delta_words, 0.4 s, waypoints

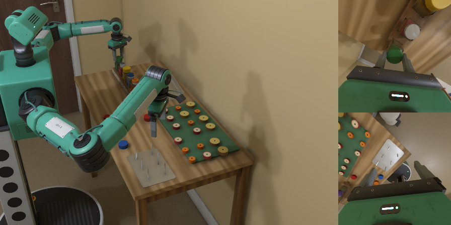R -34 870 1226, 0 100 0, -27 0 -96, 110. L -298 1043 2170, 0 100 0, -68 0 -73, 44. Base. Camera 1154, 0 55 83, 100 -1 0

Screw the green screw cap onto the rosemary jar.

R right 0 L right 1 down 3 cw 54 close 12 B500500500
